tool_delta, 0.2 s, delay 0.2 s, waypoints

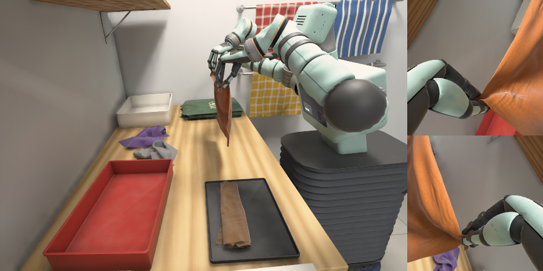R 32 164 956, -37 93 -2, -75 -32 -58, 0, tips 13 35 106, 19 43 106, 3 38 105. L 46 164 696, -38 93 -2, 84 33 -43, 0, tips 11 -32 105, 14 -42 105, 3 -39 105. Base. Camera 1258, -2 43 90, 100 5 0

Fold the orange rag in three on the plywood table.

R501501500500499500500t503533484i496479489m502491494 L499501501500500500500t504482493i502511495m501505497 B485451498
